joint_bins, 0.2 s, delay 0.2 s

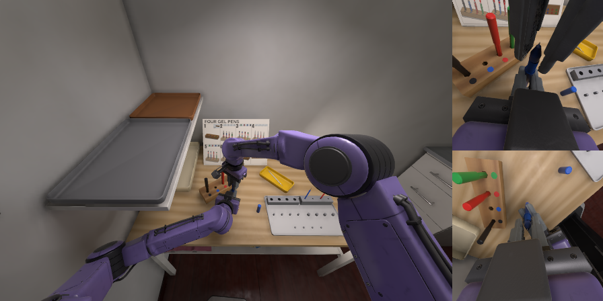R joints 125 -13 28 73 -2 -64 94, 544 3 940, 0 0 -100, -62 -79 0, 19. L joints 34 27 112 108 -32 75 -136, 545 3 872, 84 -21 -50, -24 -97 0, 11. Torso joints 767. Base. Camera 134 6 1492, 76 5 -65, 7 -100 0

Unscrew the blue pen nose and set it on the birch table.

128 128 128 127 128 128 129 0 128 128 128 128 128 128 128 1 128 128 128 128
